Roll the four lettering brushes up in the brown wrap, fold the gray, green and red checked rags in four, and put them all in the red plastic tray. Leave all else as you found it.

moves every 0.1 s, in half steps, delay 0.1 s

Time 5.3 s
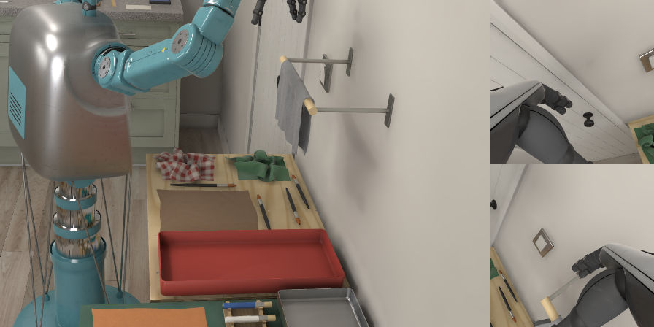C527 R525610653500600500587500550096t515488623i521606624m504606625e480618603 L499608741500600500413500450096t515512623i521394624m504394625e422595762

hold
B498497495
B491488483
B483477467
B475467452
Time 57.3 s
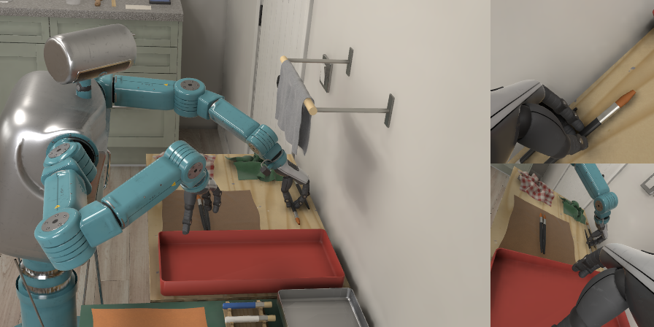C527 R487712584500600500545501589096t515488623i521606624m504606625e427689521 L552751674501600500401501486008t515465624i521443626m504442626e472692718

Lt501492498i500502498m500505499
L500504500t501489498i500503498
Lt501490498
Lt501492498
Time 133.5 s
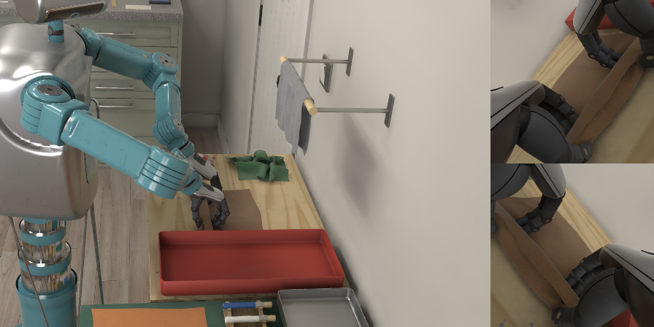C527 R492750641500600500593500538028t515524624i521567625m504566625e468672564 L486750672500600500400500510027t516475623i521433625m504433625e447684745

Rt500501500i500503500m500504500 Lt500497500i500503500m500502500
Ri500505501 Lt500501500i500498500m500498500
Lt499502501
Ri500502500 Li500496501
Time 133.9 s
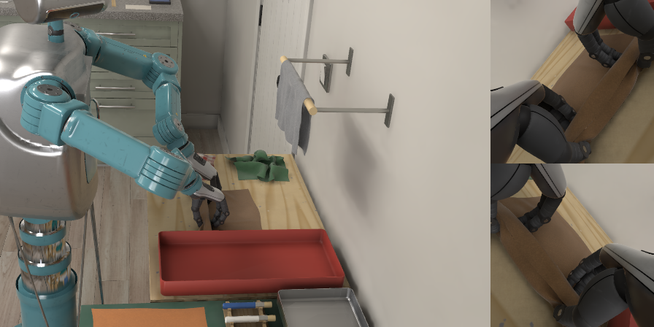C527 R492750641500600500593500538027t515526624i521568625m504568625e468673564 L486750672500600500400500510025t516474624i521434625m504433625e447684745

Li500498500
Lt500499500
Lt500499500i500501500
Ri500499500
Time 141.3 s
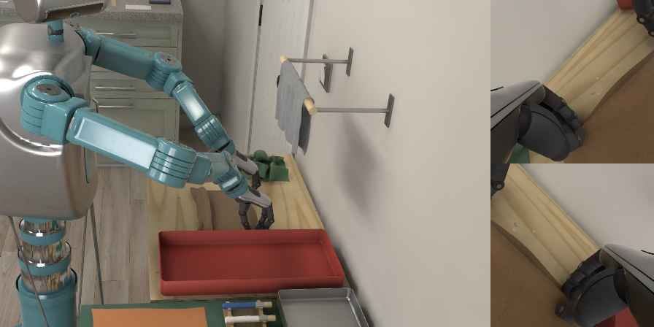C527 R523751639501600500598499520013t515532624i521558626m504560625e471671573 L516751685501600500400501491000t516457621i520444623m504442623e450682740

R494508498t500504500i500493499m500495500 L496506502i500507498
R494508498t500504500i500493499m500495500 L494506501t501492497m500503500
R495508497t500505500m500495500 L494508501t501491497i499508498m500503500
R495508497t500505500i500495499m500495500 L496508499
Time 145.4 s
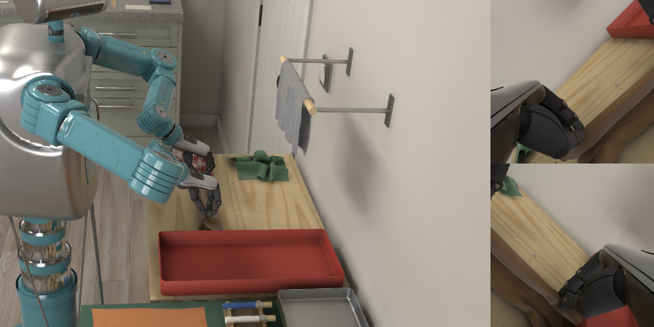C527 R489739634521598505596479519000t514540625i521550626m503549626e464674558 L482738679520598502403520490000t516457622i520445625m504447623e445684748

R472526495502500494500 L472526495502500494500
R479524495501500496500 L478524497502500494500
R481522497499500497500 L479522498501500496500
R485518497499500497500 L482520498499500497500
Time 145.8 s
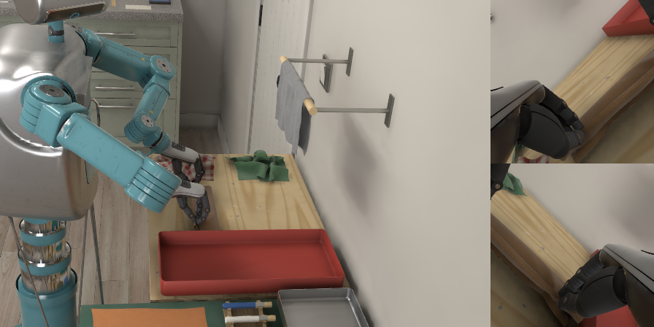C527 R484744633525597506595474519000t514540625i521550626m503549626e463679559 L477744679525597503404525491000t516457622i520445625m504447623e443689747

R487516498 L487518498
R491514499501500498500 L491512499501500498500
R494510498 L493510500
R497506498
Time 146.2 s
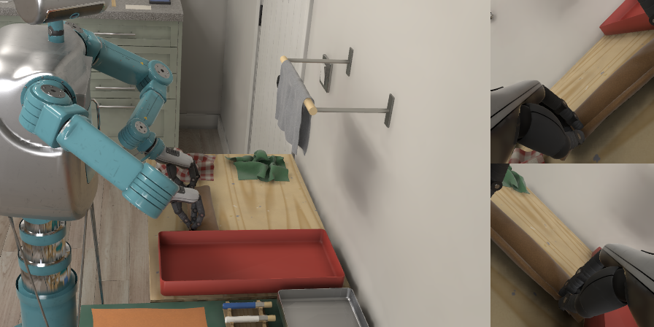C527 R481747633526596506594473519000t514540625i521550626m503549626e462682559 L474747678526596503404526491000t515457622i520445625m504447623e442692746

R498502499
hold
hold
R499502502498500503500 L500502500498500503500
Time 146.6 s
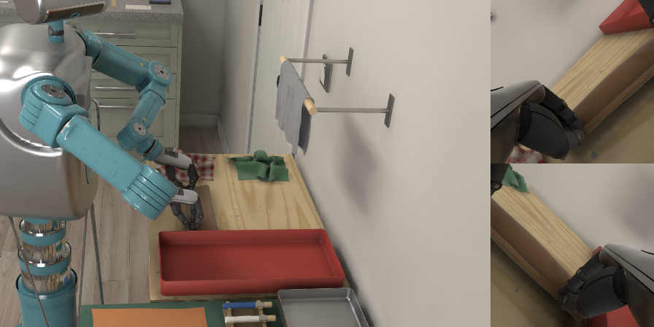C527 R481747633526596506594473519000t514540625i521550626m503549626e462682559 L474747678526596503404526491000t516457622i520445625m504447623e442692746

R497502501497500508500 L498502499497500508500
R497502501498500511500 L497504501499500512500
R496504499498500513500 L496504499498500513500
R494504501497500512500 L496504499498500513500e503490502
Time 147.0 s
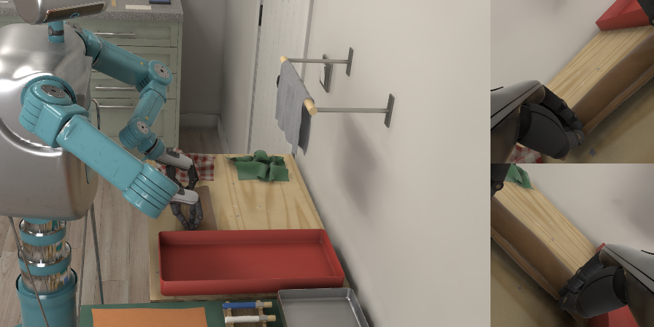C527 R480748633519598504596480519000t514540625i521550626m503549626e462681559 L473748678519598502402519490000t515457622i520445625m504447623e442691747

R496502502498500511500 L498502499499500509500
R497502501498500506500 L498502499499500504500
hold
hold
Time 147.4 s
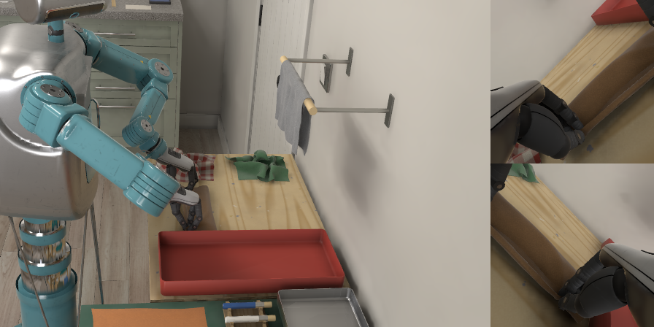C527 R479749633514599503597485520000t514540625i521550626m503549626e463680559 L472749678514599501402514490000t515457622i520445625m504447623e442690747

hold
R500500500501500503500t503520492i498485494m501493496 L500500500499500502500t502489496i500510496
Rt502511495i499494497m501499498 L500500500499500504500t501496499i500505498m500499501
R500500500499500504500t501499499i499506500m501508500 L500500500499500504500t500505502i500498500m500494502
R497502501498500506500t500493499i498510500m501512500 L498502499501502506500t499510502i500495501m500492502
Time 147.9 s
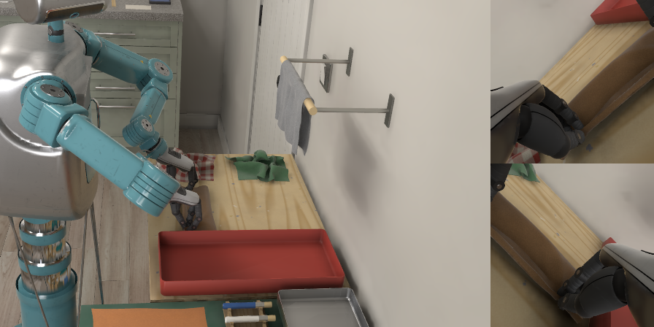C527 R479749633513599503597487520000t515540624i523550626m504549625e463679559 L472749678512599501401512490000t516457622i521445625m504447624e442690747

R497502501497500508500t500491500i499513500m501512500 L498502499500502507500t499511502i500494500
R497502501499500509500i499509499e507488504 L497502498499500509500i500495501
R497502501499500509500t500497500i499504500m500503500 L496502499499500509500t500503500i500498500
R496502499498500511500i500499500 L496502499498500511500
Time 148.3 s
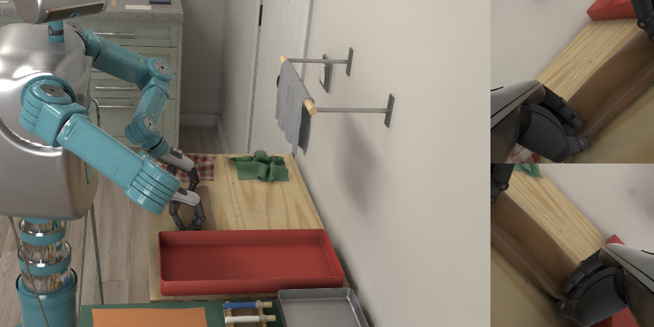C527 R478749633507600501598493520015t515532624i521562625m505562625e464678560 L471749678507600500401507491013t515468624i521439625m504439625e442689747

R494502498498500511500m500499500 L493502500499500512500
R491502499499500509500 L491502499501500510500
R487502498500500507500 L485502497500500507500
R481500497498500506500 L481502497499500504500
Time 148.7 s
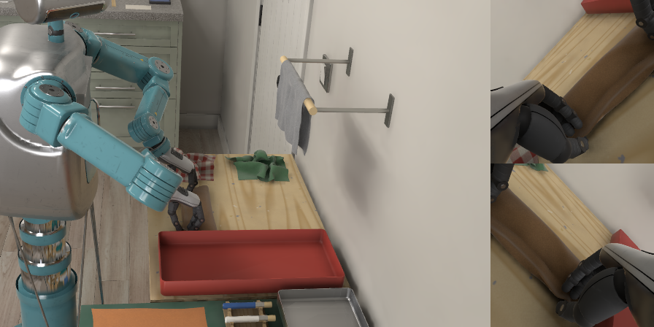C527 R476750633500600500598500520014t515532624i521561625m504561625e464677559 L469750677499600500400499491013t515467624i521439625m504439625e442689748

R478500497 L478502497499500504500
R478502497499500504500 L478502497499500504500
R479502498499500504500 L481500497e502498497
R482500498 L483500496501500503500
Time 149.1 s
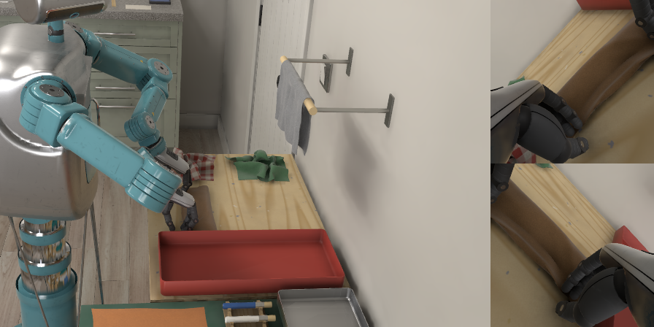C527 R471750632496600499598504520014t515532624i521561625m505561625e463678559 L465750677496600500400496491013t515467624i521439625m504439625e442690747

R487500498499500502500 L489500498501500503500
R492502497 L491502499
R496502499501500503500
hold
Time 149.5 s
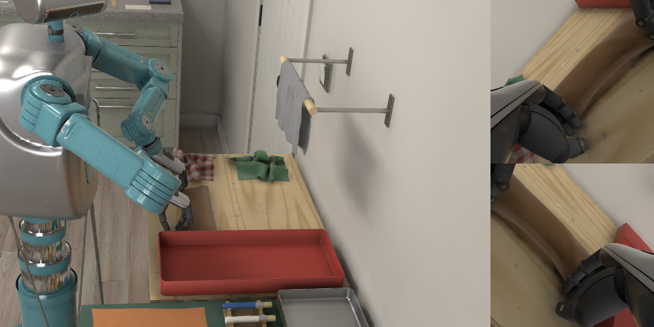C527 R469750632495600499598505520014t515532624i521561625m505561625e463678559 L462750676495600500401495491013t515467624i521439625m504439625e442690747

hold
hold
R502492501499500497500t500493500i500507500m500507500 L499492502t500507500i500494500m500493500
R502484501t500488500i500513500m500513500 L499482504499500497500t500508500i500492500m500492500
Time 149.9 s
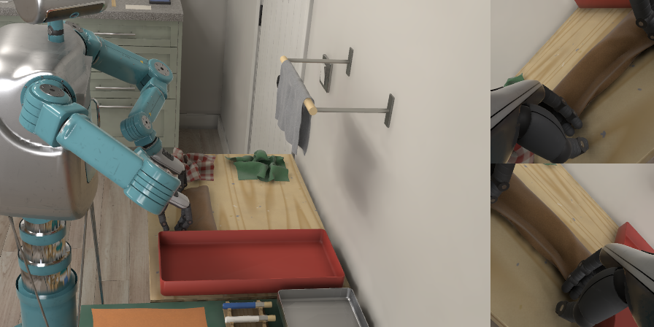C527 R469750632495600499598505520016t515531624i521562625m505562625e463678559 L462750676495600500401495491015t515468624i521438625m504438625e442690747

R503476502501500496500t500483500i500517500m500517500 L501472510499500494500
R505470503500500493500t500482500i500518500m500518500e508486506 L500466517502502494500
R509470511500502493500t500486500i500513500m500513500e513484513 L504464527501504496500
R515472520501502496500 L507466536499506497500
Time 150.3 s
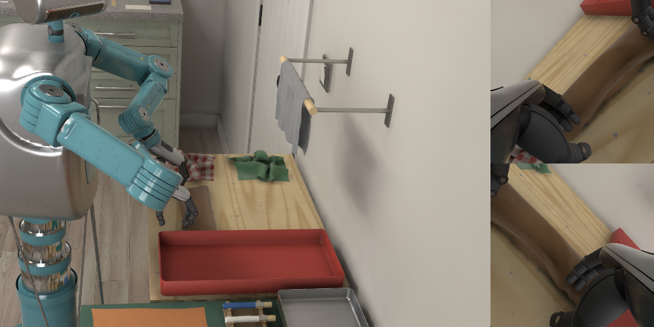C527 R470744633499600500598501519055t515512624i521582625m504582625e465676560 L463743680499600500400499492029t515475624i521431625m504431625e442687751

R523476527501504498500 L510470546501506498500
R526480532 L513472549500506500500
R529484536500504500500 L515474549500508500500
R529484536 L515474549500508500500e470458552
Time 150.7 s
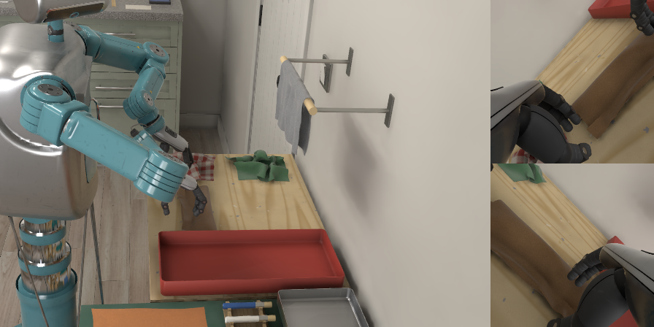C527 R475739639500600500599500517062t515508624i521585625m504585625e468674566 L465736690500600500400500498029t515475624i521431625m504431625e436679763

R526486532500502500500 L512478547500508500500e469460546
R523488527500502500500 L511480541500506500500
R517492521 L509486530500504500500
R512494515501502498500 L507490522
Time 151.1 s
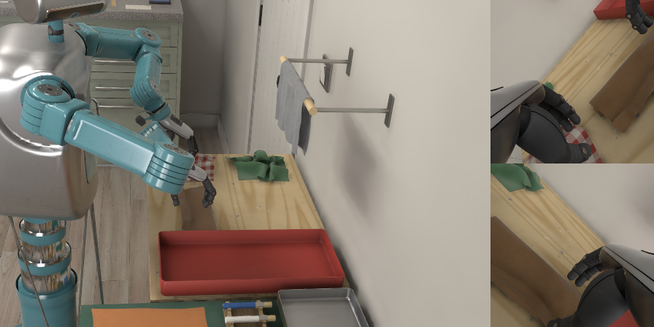C527 R480737646500600500599500515062t515508624i521585625m504585625e470673571 L468732699500600500400500502029t515475624i521431625m504431625e430672771

L503494509500502500500
L501498503
hold
R500500500
R502500501t500505500i500497500m500498500
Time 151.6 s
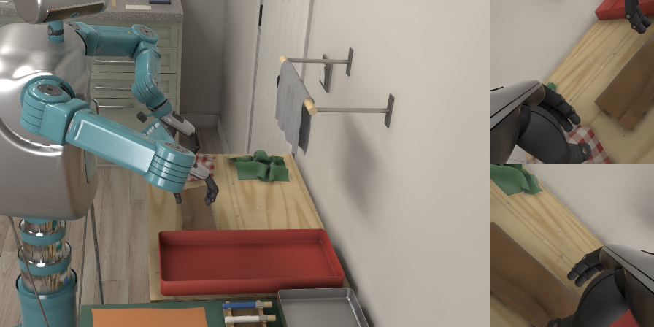C527 R481736646501600500599499514062t515508624i521585625m504585625e471673572 L468731700500600500400500503029t515475624i521431625m504431625e428671773

R507504507t500504500i500498500m500499500
R512508515t501510500i500494500m500497500
R519514525499500502500t500502500i500497500m500496500
R524516533t500507500i500495500m500497500e508502534
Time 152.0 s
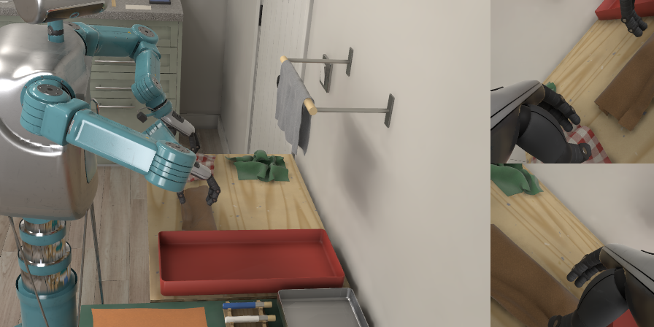C527 R484738650500600500599500514051t516515624i521580625m504582625e471674575 L468731700500600500400500503029t515475624i521431625m504431625e428671773

R525518534t499498500i499500500
R525522531i500501500
R518530524t500497500
R510534514
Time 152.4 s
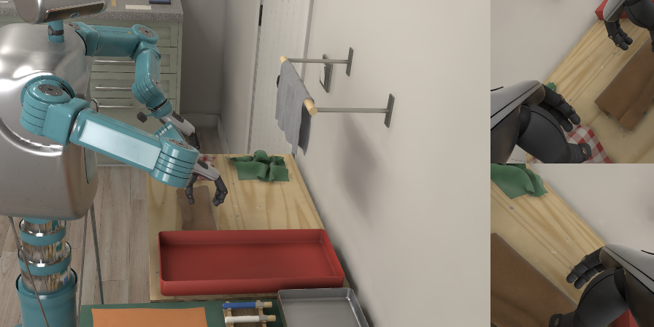C527 R489743656500600500599501514052t515514624i521580625m504581625e472676582 L468732700500600500400500503029t515475624i521431625m504431625e428671772

R504522505
hold
R500500500
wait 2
R500504500
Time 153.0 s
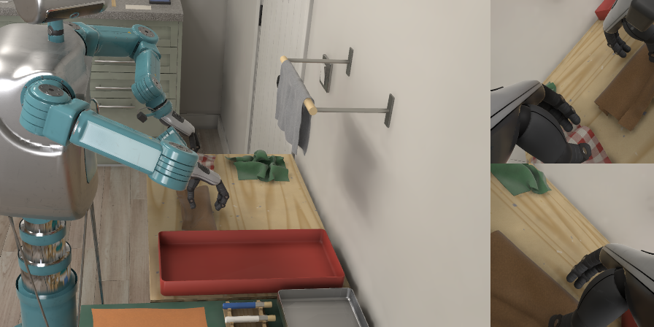C527 R489746657500600500599500514052t515514624i521580625m504581625e472678583 L468731700500600500400500503029t515475624i521431625m504431625e428671773

R500506500
R500508500
R500510500
R500512500
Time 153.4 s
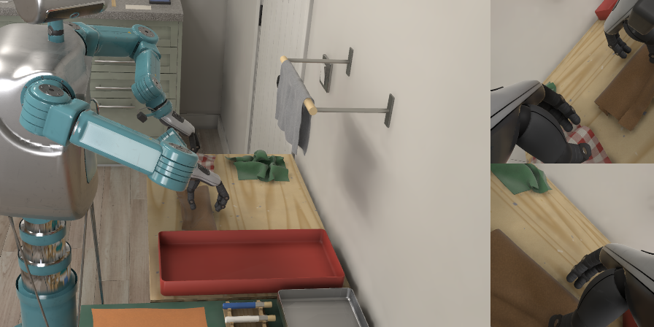C527 R489747657500600500599500514052t515514624i521580625m504581625e471679583 L468731700500600500400500503029t515475624i521431625m504431625e428671773

R500512500
R500512500
R500510500
R500506500
